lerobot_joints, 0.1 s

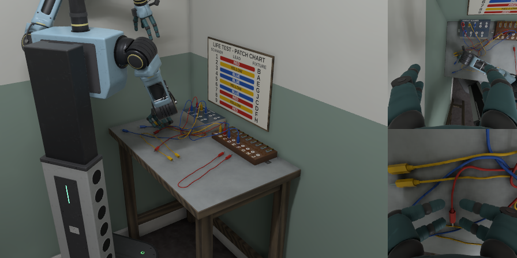R joints 20 8 -36 79 20 -93 139, 442 -102 16, -4 1 -100, -28 -96 0, 20, tips 19 -18 109, 19 18 109, -19 19 109, -19 -18 109. L joints 155 -7 -126 80 -32 71 -64, 446 -61 500, 29 2 -96, -51 -84 -17, 112, tips 19 66 131, 19 -66 131, -19 -66 131, -19 66 131. Torso joints 794. Base. Camera -1132 -926 853, 84 34 -43, 37 -93 -2
{"right_j1.pos": 20.5, "right_j2.pos": 8.5, "right_j3.pos": -35.7, "right_j4.pos": 79.4, "right_j5.pos": 20.0, "right_j6.pos": -93.3, "right_j7.pos": 139.1, "right_grip.pos": 18, "right_thumb_x.pos": 18.6, "right_thumb_y.pos": -18.2, "right_thumb_z.pos": 108.8, "right_index_x.pos": 18.6, "right_index_y.pos": 18.3, "right_index_z.pos": 109.0, "right_middle_x.pos": -18.6, "right_middle_y.pos": 18.7, "right_middle_z.pos": 108.9, "right_ring_x.pos": -18.6, "right_ring_y.pos": -18.3, "right_ring_z.pos": 108.8, "left_j1.pos": 154.9, "left_j2.pos": -6.6, "left_j3.pos": -126.2, "left_j4.pos": 80.2, "left_j5.pos": -31.7, "left_j6.pos": 71.4, "left_j7.pos": -63.5, "left_grip.pos": 100, "left_thumb_x.pos": 18.6, "left_thumb_y.pos": 66.1, "left_thumb_z.pos": 131.1, "left_index_x.pos": 18.6, "left_index_y.pos": -66.1, "left_index_z.pos": 131.0, "left_middle_x.pos": -18.6, "left_middle_y.pos": -66.1, "left_middle_z.pos": 131.0, "left_ring_x.pos": -18.6, "left_ring_y.pos": 66.1, "left_ring_z.pos": 131.0, "t1.pos": 794.3, "forward.pos": 0.0, "left.pos": 0.0, "turn_left.pos": 0.0}

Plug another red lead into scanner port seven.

{"right_j1.pos": 20.3, "right_j2.pos": 7.7, "right_j3.pos": -35.8, "right_j4.pos": 75.7, "right_j5.pos": 19.6, "right_j6.pos": -89.9, "right_j7.pos": 139.0, "right_grip.pos": 10, "right_thumb_x.pos": 18.6, "right_thumb_y.pos": -13.1, "right_thumb_z.pos": 108.8, "right_index_x.pos": 18.6, "right_index_y.pos": 13.2, "right_index_z.pos": 109.0, "right_middle_x.pos": -18.6, "right_middle_y.pos": 13.7, "right_middle_z.pos": 108.9, "right_ring_x.pos": -18.6, "right_ring_y.pos": -13.2, "right_ring_z.pos": 108.8, "left_j1.pos": 154.9, "left_j2.pos": -6.6, "left_j3.pos": -126.2, "left_j4.pos": 80.3, "left_j5.pos": -31.7, "left_j6.pos": 71.4, "left_j7.pos": -63.5, "left_grip.pos": 100, "left_thumb_x.pos": 18.5, "left_thumb_y.pos": 66.1, "left_thumb_z.pos": 131.0, "left_index_x.pos": 18.6, "left_index_y.pos": -66.1, "left_index_z.pos": 131.0, "left_middle_x.pos": -18.6, "left_middle_y.pos": -66.1, "left_middle_z.pos": 131.0, "left_ring_x.pos": -18.6, "left_ring_y.pos": 66.1, "left_ring_z.pos": 131.0, "t1.pos": 794.4, "forward.pos": 0.0, "left.pos": 0.0, "turn_left.pos": 0.0}
